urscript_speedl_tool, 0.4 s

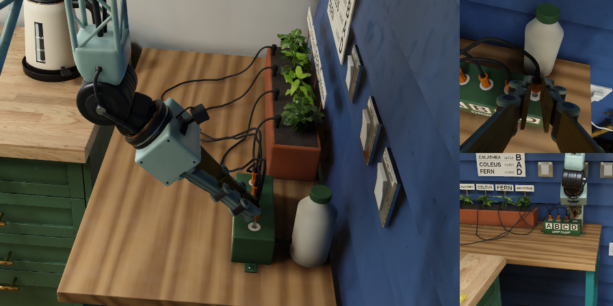R 82 719 830, 72 70 4, 5 0 -100, 14. Camera 843, 4 59 81, 100 -7 0

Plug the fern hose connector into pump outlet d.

speedl(in_tool([-0.014, 0.001, 0.014, 0.00, 0.00, 0.00]), a=5)
rq_move(255)
